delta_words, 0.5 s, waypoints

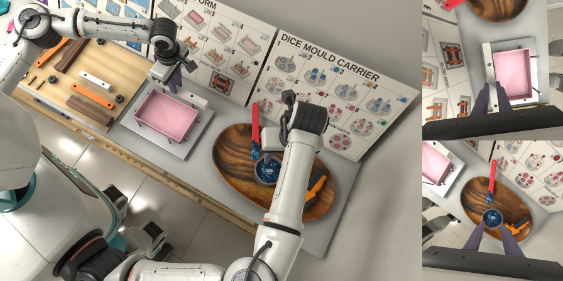R 178 750 211, 0 100 0, 100 0 -2, 45. L -116 847 486, 0 100 0, -50 0 -87, 19. Base. Camera 962, 0 94 33, 100 0 0

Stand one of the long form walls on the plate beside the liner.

R right 0 L down 6 close 19 B500500500
